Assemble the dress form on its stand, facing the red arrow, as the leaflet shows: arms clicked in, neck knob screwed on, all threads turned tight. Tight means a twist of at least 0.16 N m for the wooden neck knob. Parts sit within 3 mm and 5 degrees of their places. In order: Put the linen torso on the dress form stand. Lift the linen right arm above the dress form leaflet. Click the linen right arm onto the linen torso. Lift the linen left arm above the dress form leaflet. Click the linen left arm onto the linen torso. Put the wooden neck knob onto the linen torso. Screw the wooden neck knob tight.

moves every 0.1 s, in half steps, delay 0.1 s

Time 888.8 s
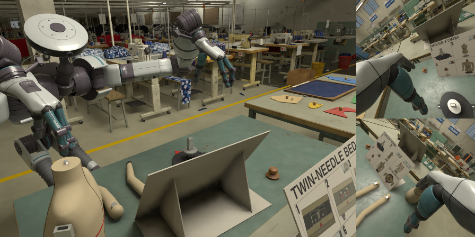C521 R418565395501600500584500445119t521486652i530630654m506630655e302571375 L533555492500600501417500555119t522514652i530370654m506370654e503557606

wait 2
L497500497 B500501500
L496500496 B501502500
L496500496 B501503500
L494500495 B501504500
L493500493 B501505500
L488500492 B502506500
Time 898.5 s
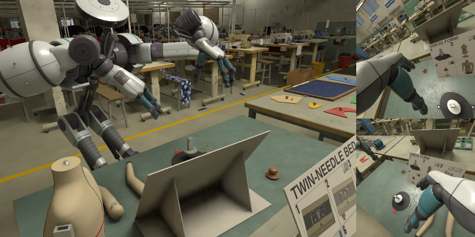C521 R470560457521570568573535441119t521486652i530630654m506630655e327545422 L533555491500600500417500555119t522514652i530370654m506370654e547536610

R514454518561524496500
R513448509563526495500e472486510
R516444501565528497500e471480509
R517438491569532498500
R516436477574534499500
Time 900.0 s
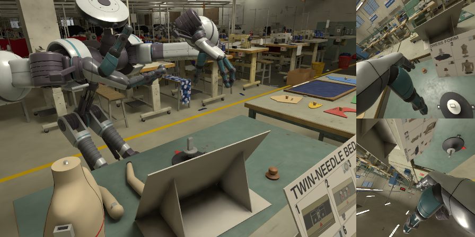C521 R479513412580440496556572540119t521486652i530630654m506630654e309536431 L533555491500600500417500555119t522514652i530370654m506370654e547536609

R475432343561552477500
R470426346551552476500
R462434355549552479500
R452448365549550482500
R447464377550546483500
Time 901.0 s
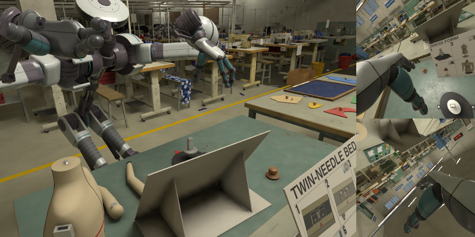C521 R452499340519487403597514517119t521486652i530630654m506630654e318539425 L533555491500600500417500555119t522514652i530370654m506370654e547536609

R461560457566524498500
R470566473569518498500
R482572490572514501500
R492570503572510501500e551500479
R502566513568506500500e546492482
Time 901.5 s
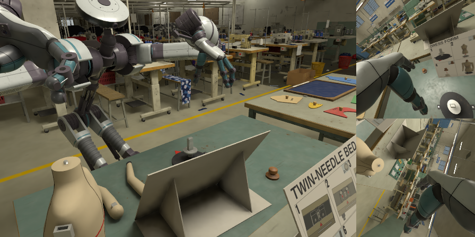C521 R443519333503548412599507507119t521486652i530630654m506630654e329541421 L533555491500600500417500555119t522514652i530370654m506370654e547536609

R508552515558506499500e540488485
R512542514548506498500e535490488
R515532511541506497500e535488488
R513526512538506497500e531486490
R513520512535506497500e525486493
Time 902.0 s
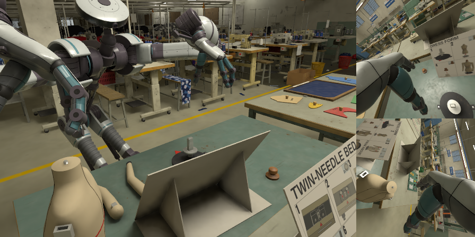C521 R446532338501583444600502505119t521486652i530630654m506630654e338538418 L533555491500600500417500555119t522514652i530370654m506370654e547536610

R511514512532506497500e522482493
R509508514531506498500e521482495
R508504515528504499500e522482493
R506502514525504499500e518484495
R505498513524504497500e517484496 Le500498500
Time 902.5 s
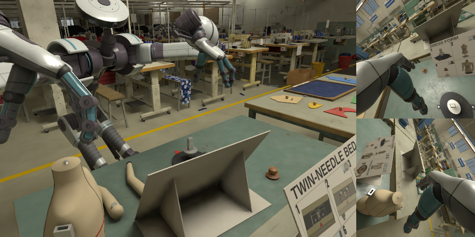C521 R449536343500596472600500501119t521486652i530630654m506630654e344534417 L533555491500600501417500555119t522514652i530370654m506370654e547536610

R503496511523504499500e518484498
R502494510521504500500e518484498
R503492511518504501500e514484499
R502492510517504499500e511486499
R500492508514502499500e507488501
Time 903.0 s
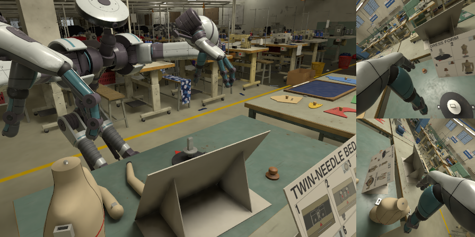C521 R449534347500599488600500497119t521486652i530630654m506630654e347530416 L533555491500600500417500555119t522514652i530370654m506370654e547536610

R502492507511502499500e508490500
R502492507511502499500e508488500
R500494506508502500500e507490498
R499492504506502500500
R499496504506502500500
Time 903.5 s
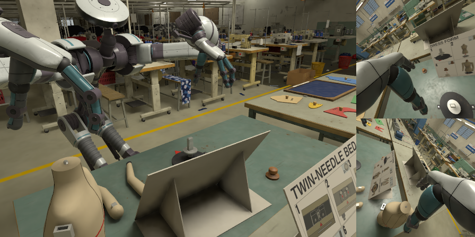C521 R450532349501600498600499496119t521486652i530630654m506630654e349527416 L533555491500600500417500555119t522514652i530370654m506370654e547535610

R499498501
R500498500503500500500
hold
hold
R500502500 L501500501
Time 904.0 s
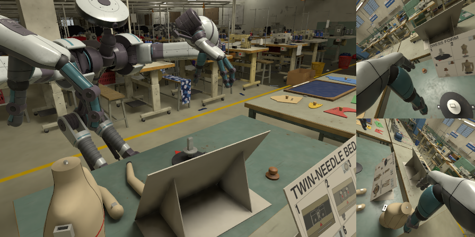C521 R450532350501600501600499495119t521486652i530630654m506630654e350527416 L533555491500600500417500555119t522514652i530370654m506370654e547536610

R500508500t500503501i500497501m500496500 L505506507500504500500t500497501i500503501m500504500
R500518500t500507501i500493501m500493500 L511516515500510500500t500493501i500507501m500507500
R501530501t500510501i500490501m500490500 L521528527500520500500t500490501i500510501m500510500
R501538501t500510500i500490500m500490500 L532538540500528500500t500490500i500510500m500510500
R500540500499500501500t500510500i500491500m500489500 L541552550500536500500t500490500i500509500m500511500
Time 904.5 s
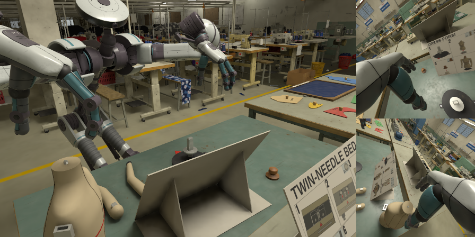C521 R450538350501600501600500495101t522497653i530618655m506620654e348529416 L537560496500600501425500566102t522503653i530382655m506381654e548541620

R500536500t500510500i500490500m500489500e482506505 L545558557500540500500t500499500i500499500m500501500
R501526501t500506500i500496500m500495500 L547562559499542501500t500490501i500506500m500504500
R499514501t500506500i500497500m500495500 L547562559499542501500t499497500i500501500m500502500
Rt500501500i500501500m500499500 L548562560500542500500t499496500i500503500m500505500
R499502499t500509500i500495500m500497500 L548562560500542500500t500501500m500501500e480528585
